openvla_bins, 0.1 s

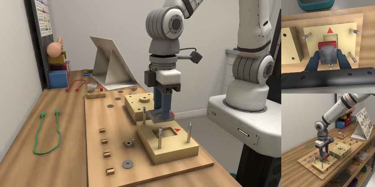R 57 47 497, 1 93 36, 28 34 -90, 43. Camera 328, 0 -94 -35

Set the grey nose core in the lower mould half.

130 135 129 128 128 128 80
